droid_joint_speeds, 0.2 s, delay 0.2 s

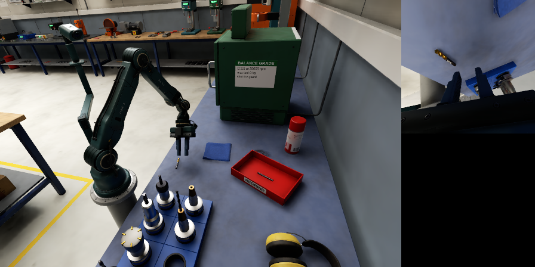R joints -25 37 115 39 57 -42, 309 20 66, -36 -54 -76, 67 -72 19, 28. Camera 76 -667 662, 36 74 -57, 87 -48 -7

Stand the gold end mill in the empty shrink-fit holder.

[-0.06, 0.10, 0.05, -0.16, -0.11, -0.07, 0.74]
